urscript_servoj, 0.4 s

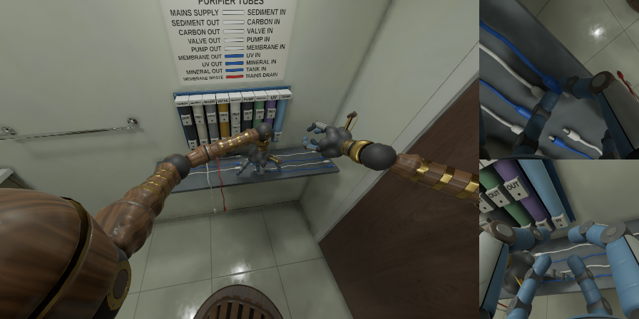R joints 64 90 -97 125 28 -32 -137, 776 -141 1160, 78 51 -36, -8 -49 -87, 40, tips 0 -30 179, 30 0 179, 0 30 179, -29 0 179. L joints 25 64 -77 82 61 -98 76, 753 75 879, 1 0 -100, -92 -40 -1, 7, tips 0 13 178, 126 0 172, 0 -14 178, -126 0 173. Torso joints 338. Base. Head 15 44. Camera 117 20 1587, 69 19 -70, 26 -97 0
servoj([1.1093, 1.5633, -1.6911, 2.1747, 0.4869, -0.5531, -2.3931]) # right
rq_move(202) # right
set_thumb([0.000, -0.030, 0.179]) # right
set_index([0.030, 0.000, 0.179]) # right
set_middle([0.000, 0.030, 0.179]) # right
set_ring([-0.029, 0.000, 0.179]) # right
servoj([0.4415, 1.1117, -1.3443, 1.4384, 1.0712, -1.7062, 1.3204]) # left
rq_move(245) # left
set_thumb([0.000, 0.013, 0.178]) # left
set_index([0.126, 0.000, 0.172]) # left
set_middle([0.000, -0.014, 0.178]) # left
set_ring([-0.126, 0.000, 0.173]) # left
set_torso([0.338])
set_base([0.000, 0.000, 0.0000])
set_head([0.2630, 0.7663])

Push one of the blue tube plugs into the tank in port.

set_index([0.031, 0.000, 0.179]) # right
set_middle([0.000, 0.031, 0.179]) # right
servoj([0.4392, 1.1170, -1.3381, 1.4383, 1.0762, -1.7140, 1.3204]) # left
rq_move(255) # left
set_thumb([0.000, -0.005, 0.166]) # left
set_index([0.116, 0.000, 0.177]) # left
set_middle([0.000, 0.013, 0.160]) # left
set_ring([-0.129, 0.000, 0.171]) # left
set_base([0.000, 0.000, -0.0002])
set_head([0.2612, 0.7668])
